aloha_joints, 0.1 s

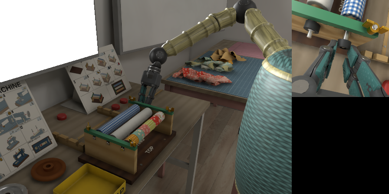R joints 125 41 45 113 -44 -42 -57, 673 -84 849, -5 49 -87, 99 11 0, 23. Torso joints 501. Base. Camera 19 851 1394, 52 -75 -41, -81 -58 4
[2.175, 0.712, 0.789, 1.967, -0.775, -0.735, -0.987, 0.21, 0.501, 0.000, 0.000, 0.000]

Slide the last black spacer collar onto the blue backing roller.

[2.164, 0.703, 0.807, 1.969, -0.788, -0.730, -0.962, 0.14, 0.501, 0.000, 0.000, 0.000]
